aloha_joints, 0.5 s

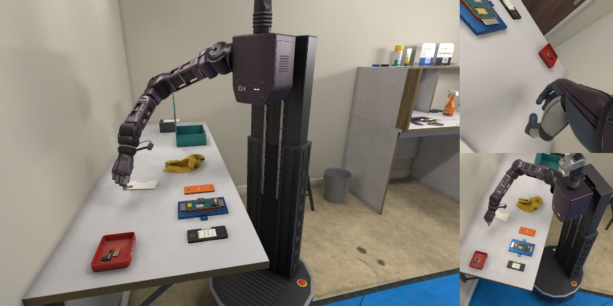R joints 38 66 -72 90 68 -29 -25, 450 -319 825, 7 -24 -97, 67 73 -13, 11, tips 14 23 90, 14 56 91, 6 36 62, -8 34 55, -18 33 50. Torso joints 755. Base. Camera 858 508 1257, -73 -59 -34, -63 78 -1
[0.661, 1.144, -1.256, 1.576, 1.194, -0.504, -0.441, 0.13, 0.014, 0.023, 0.090, 0.014, 0.056, 0.091, 0.006, 0.036, 0.062, -0.008, 0.034, 0.055, -0.018, 0.033, 0.050, 0.755, 0.000, 0.000, 0.000]

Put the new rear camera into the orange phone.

[0.435, 1.126, -0.943, 1.065, 2.187, -0.863, -1.442, 0.14, 0.014, 0.023, 0.090, 0.014, 0.057, 0.092, 0.006, 0.036, 0.062, -0.008, 0.034, 0.055, -0.017, 0.033, 0.050, 0.756, 0.000, 0.000, 0.000]
